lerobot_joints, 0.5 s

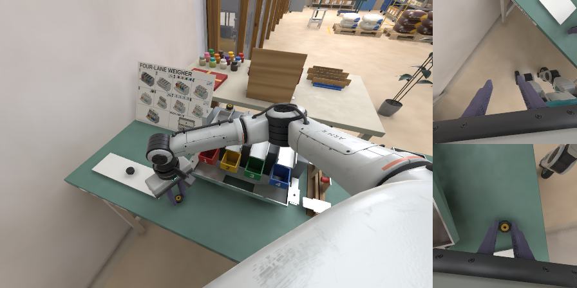R joints 70 17 -92 88 71 -81 -126, 443 -40 802, 0 0 -100, -32 95 0, 30. L joints 129 78 -104 125 111 -105 49, 320 335 1091, 0 0 -100, 1 -100 0, 61. Torso joints 390. Base. Head -27 46. Camera 141 -37 1360, 61 -32 -72, -46 -89 0
{"right_j1.pos": 70.1, "right_j2.pos": 17.5, "right_j3.pos": -92.0, "right_j4.pos": 87.7, "right_j5.pos": 71.1, "right_j6.pos": -81.4, "right_j7.pos": -126.3, "right_grip.pos": 23, "left_j1.pos": 129.0, "left_j2.pos": 78.1, "left_j3.pos": -103.5, "left_j4.pos": 125.1, "left_j5.pos": 111.2, "left_j6.pos": -105.3, "left_j7.pos": 49.4, "left_grip.pos": 48, "t1.pos": 390.0, "forward.pos": 0.0, "left.pos": 0.0, "turn_left.pos": 0.0, "pan.pos": -27.2, "tilt.pos": 46.3}

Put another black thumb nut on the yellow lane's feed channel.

{"right_j1.pos": 71.5, "right_j2.pos": 17.9, "right_j3.pos": -91.0, "right_j4.pos": 89.3, "right_j5.pos": 72.3, "right_j6.pos": -83.2, "right_j7.pos": -125.8, "right_grip.pos": 18, "left_j1.pos": 129.0, "left_j2.pos": 78.1, "left_j3.pos": -103.5, "left_j4.pos": 125.1, "left_j5.pos": 111.2, "left_j6.pos": -105.3, "left_j7.pos": 49.4, "left_grip.pos": 48, "t1.pos": 390.0, "forward.pos": 0.0, "left.pos": 0.0, "turn_left.pos": 0.0, "pan.pos": -27.2, "tilt.pos": 46.3}
